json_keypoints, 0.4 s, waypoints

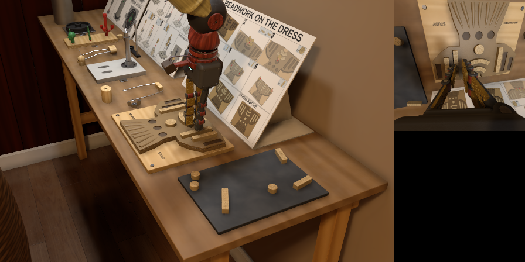R 650 -83 62, 5 15 -99, 36 92 16, 16. Camera -22 -696 579, 63 58 -52, 67 -74 0
{"arm": {"points": [643.8, -101.2, 180.6, 643.4, -100.0, 59.2, 656.6, -66.7, 64.9]}}

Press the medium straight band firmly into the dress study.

{"arm": {"points": [644.3, -121.6, 177.6, 643.9, -120.3, 56.2, 657.2, -87.0, 62.0]}}
